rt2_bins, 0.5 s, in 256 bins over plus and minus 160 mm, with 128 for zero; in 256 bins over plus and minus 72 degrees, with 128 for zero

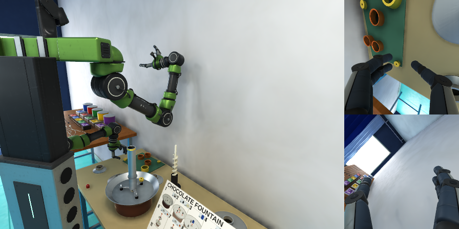R 566 -244 825, 62 73 29, 33 -58 75, 126, tips 0 -75 146, 12 74 147, -12 74 147. L 519 -38 114, 44 -24 -87, -71 49 -50, 39, tips 0 29 146, 12 -27 147, -12 -27 147. Base. Camera -674 -650 810, 94 18 -28, 20 -98 2

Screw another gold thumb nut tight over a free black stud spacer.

0 128 128 128 128 128 128 0 128 128 128 128 128 128 128 128 128 164 135 120 150 126 56 176 128 128 128 128 128 128 128 128 128 128 128 128
